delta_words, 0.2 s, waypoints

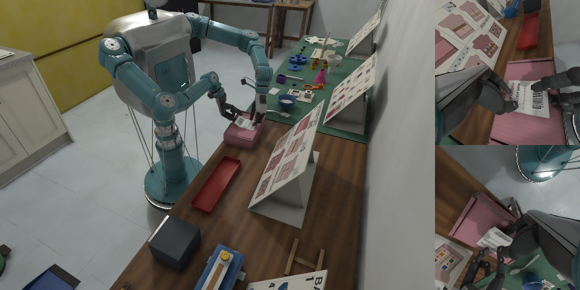R 85 684 1011, 86 33 -38, -24 93 27, 15, tips 15 27 124, 15 71 125, 7 43 73. L 153 698 991, -28 95 11, -22 -18 96, 12, tips 15 -27 124, 15 -65 125, 6 -44 74. Base. Camera 772, -2 65 76, 100 2 0

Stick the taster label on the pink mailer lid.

R down 1 away 1 tipaway 0 open 1t500500500i500500500m500500499 L down 2 tipaway 0 open 2t500500500i499496501m500500500 B500500500
